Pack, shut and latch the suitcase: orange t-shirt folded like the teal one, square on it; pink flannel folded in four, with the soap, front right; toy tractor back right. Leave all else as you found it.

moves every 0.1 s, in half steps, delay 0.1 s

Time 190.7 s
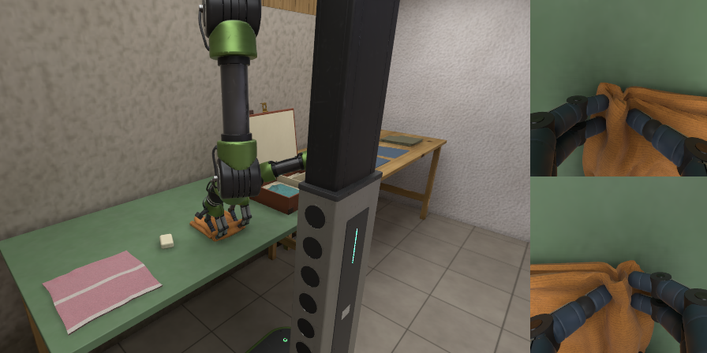C521 R476662541495600494573500432009t500489641i512515644m488514644e570570526 L456662520505600505427500568013t500514642i512484645m488484644e486569430

R500504500t500506499i500492499m500494499 L501504499t500496500i500505499m500504500
Rt500502500i500495500m500497500 Lt500499501i500503500m500502501
R500506500t500500501i500497500m500500501 Lt500501502i500501501m500500501
Rt500499502i500498501m500501501 L500506497t500501501
Rt500498502i500500501m500502501 Lt500501501i500501500
Rt500500501i500499501m500500501 Lt500502501m500499501
R501506501m500500501 Lt500503502i500499501
Rt500504499i500496500m500497500 L499506499t500502501i500500501
Rt500509497i500491498m500493498 Lt500495499i500505499m500504499
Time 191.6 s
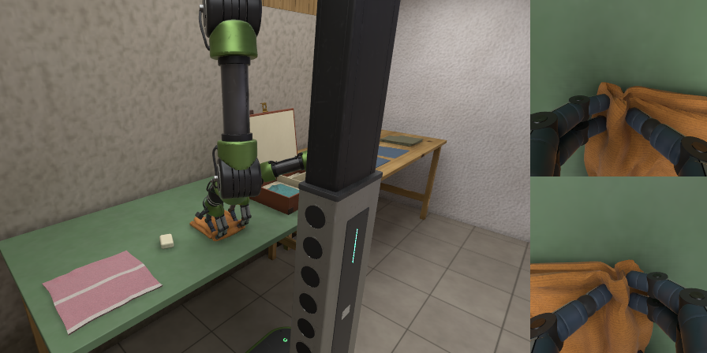C521 R476662541495600494573500432011t500486644i512515645m488514645e570570526 L456662520505600505427500568014t500515644i512484646m488484646e486569430

Lt500489496i500510497m500509497
R500504500i500492498 L501504499m500510497
Rt500513495i500488496m500490497 Lt500484493i500515494m500514495
R500506500t500514494m500490496 L501506499t500484493m500513495
Rt500521489i500481492m500484493 Lt500477488i500520491m500518492
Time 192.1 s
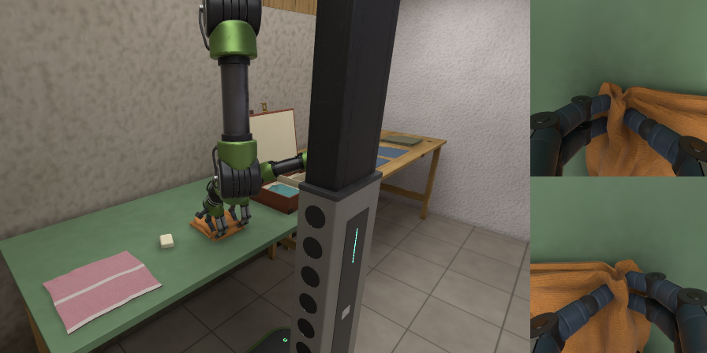C521 R476662541495600494573500432007t500488643i512513645m488512645e570570526 L456662520505600505427500568007t500512643i512487645m488488645e486569430

R503506500t500522488i500480491m500482492 Lt500477487i500520491m500518492
Rt500523486i500478490m500481491 L500504497t500476486i500521490m500520491
Rt500523486m500481491 Lt500476486i500522490
L500506497
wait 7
R500500500 L499500499
R500494500 L499492499
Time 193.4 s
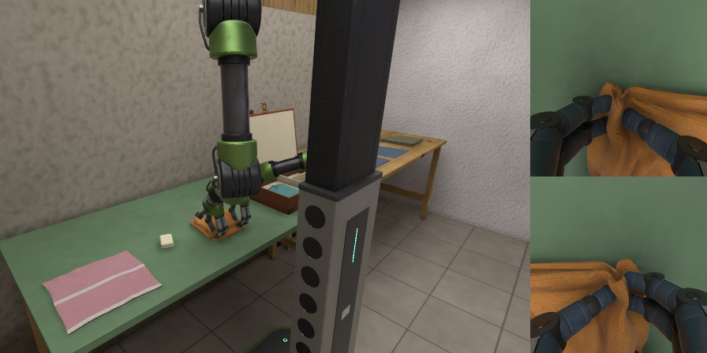C521 R476662541495600494573500432004t500490642i512512645m488510644e570570526 L456662520505600505427500568006t500511643i512487645m488488645e486569430

R500480503 L497480500
R498468504 L496466501
R496454507 L494452505m500520491
R494446505501500501500 L494444505
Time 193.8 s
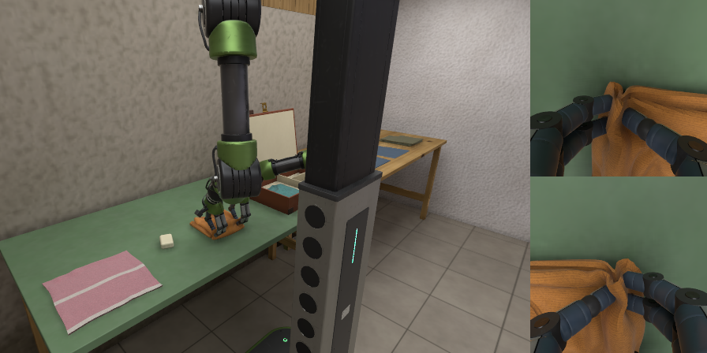C521 R476658542495600494573500432003t500490642i512511645m488510644e571570526 L456658520505600505427501568006t500510643i512488645m488488645e486569428

R493442507 L493442507t500476486
R490442510 L490442507
R487442512 L487442512
R484444515 L484444515
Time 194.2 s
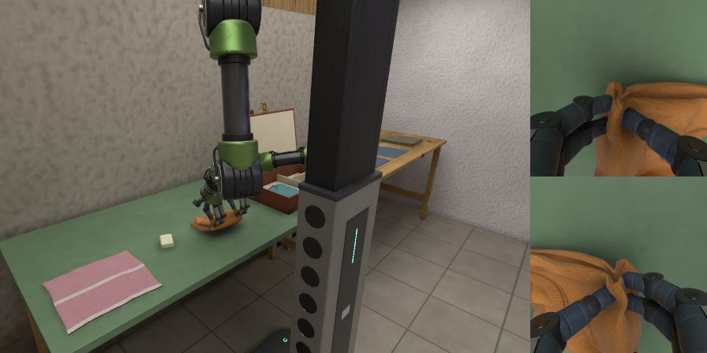C521 R474648543494600495573500432003t500490642i512511645m488510644e573570526 L454648522505600505427500568005t500510643i512488645m488488645e487569427

R481446518 L480444519501500499500
R478446521 L478446521
R478446521 L477446522
R478446521 L477446522
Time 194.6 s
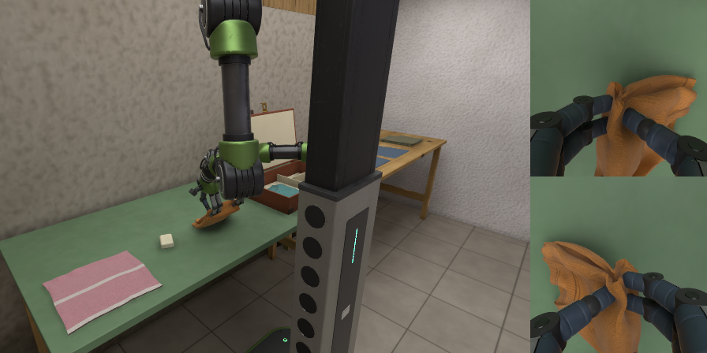C521 R470639547494600495573500432003t500490642i512511645m488510644e570570525 L450639525506600506427501568005t500510643i512488645m488488645e487569430

R478446521 L478446521
R478444521 L480446519
R478444518 L481444518
R483444516 L483444516
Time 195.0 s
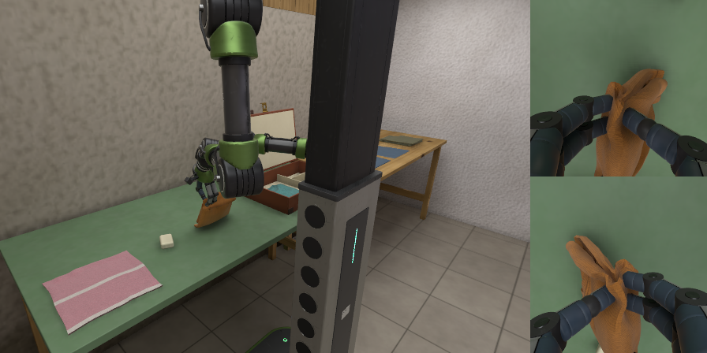C521 R466629550494600495573500432003t500490642i512511645m488510644e567570526 L446629529506600506427501568005t500510643i512488645m488488645e486570433

R484442515 L484444515
R485442514 L484442515
R487442512 L485442514
R485442514 L485440514
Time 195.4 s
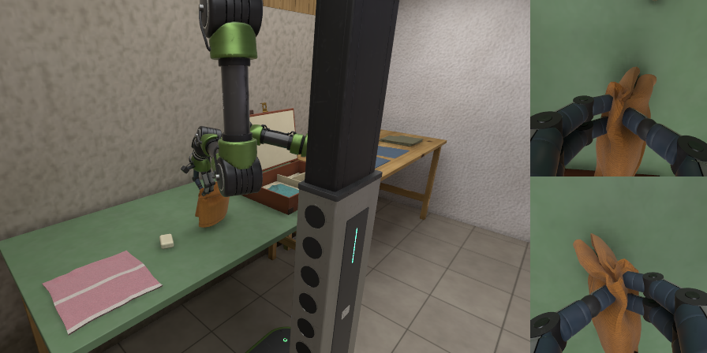C521 R463619553494600495573500432003t500490642i512511645m488510644e563571526 L443619532506600506427501568005t500510643i512488645m488488645e485570437

R487442512 L487442512
R487442512 L485440514
R487440512 L487442512
R488440511 L488442511
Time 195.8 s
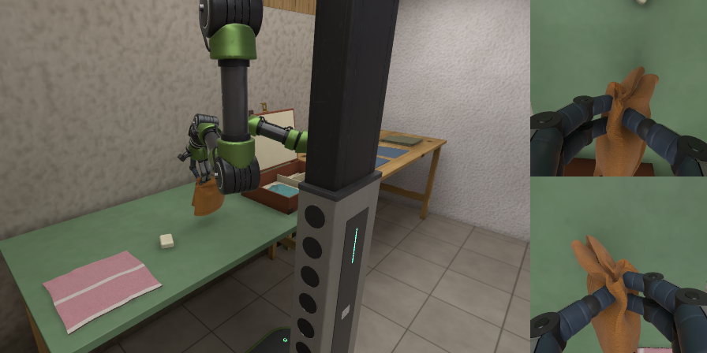C521 R461609556494600495573501432003t500490642i512511645m488510644e558571527 L441609534506600506427500568005t500510643i512488645m488488645e483571442

R490444510 L491444511
R491452508 L493450510
R494464505 L496462507
R497474503 L497476503
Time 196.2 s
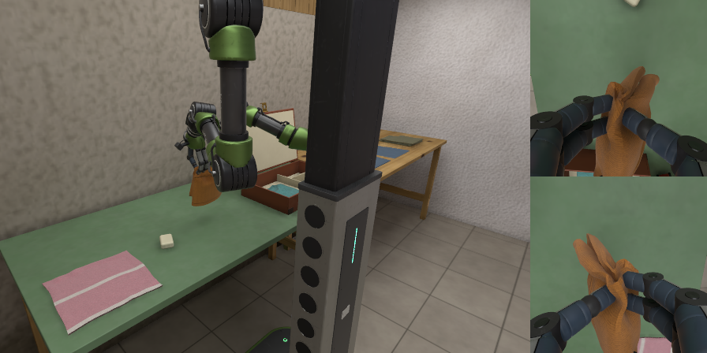C521 R458600557494600495573501432003t500490642i512511645m488510644e554571528 L439600536506600506427501568005t500510643i512488645m488488645e482571446

L499486501
R501492499499500501500
R501498499
hold
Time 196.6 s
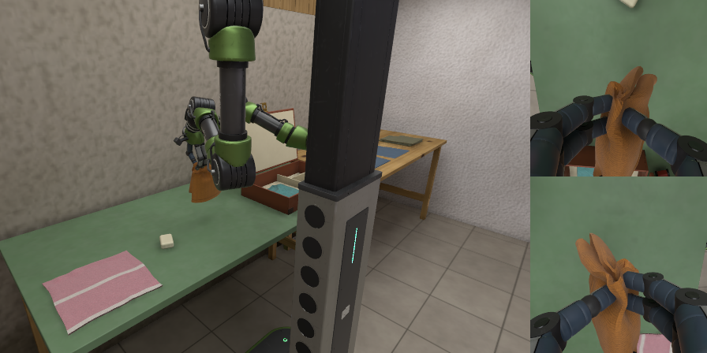C521 R458598558494600494573500432003t500490642i512511645m488510644e553571528 L438598537506600506427501568005t500510643i512488645m488488645e481571447

hold
hold
hold
hold
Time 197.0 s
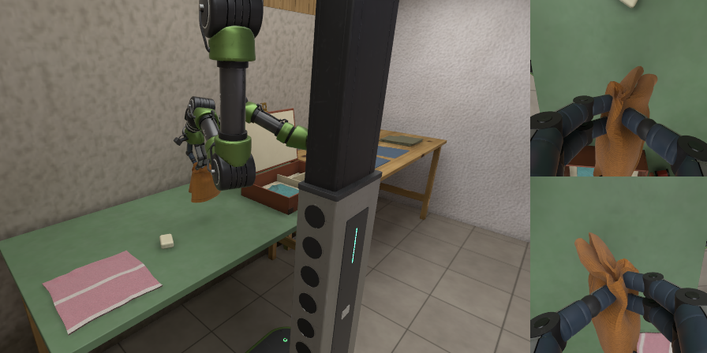C521 R458598558494600494573500432003t500490642i512511645m488510644e553571528 L438598537506600506427501568005t500510643i512488645m488488645e481571447

hold
hold
hold
hold
